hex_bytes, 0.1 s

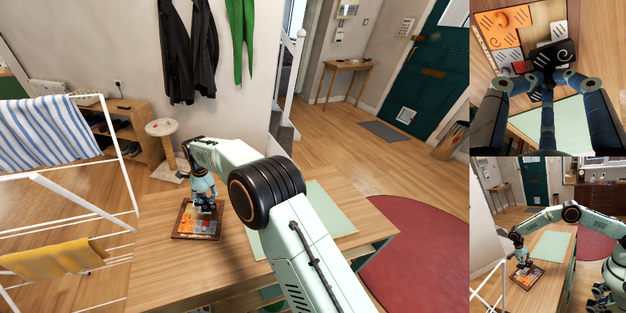R -122 608 487, 1 100 0, 67 0 75, 14, tips 0 -14 146, 13 8 146, -14 8 147. Base. Camera 1532, 0 62 78, 100 0 0

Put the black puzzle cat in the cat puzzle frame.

87C77E8657F6811898DF4800800800800800800800800800800800800
